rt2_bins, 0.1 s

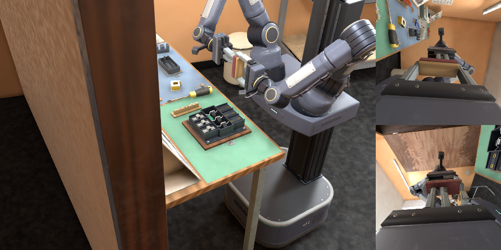R 349 -12 1104, 0 100 -1, 0 -1 -100, 11. L 351 15 1091, 0 -100 1, 0 1 100, 89. Base. Camera 1171 1066 1915, -38 -66 -64, -87 50 0

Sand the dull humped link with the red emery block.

0 129 128 120 128 128 128 255 128 128 128 128 128 128 71 128 128 128
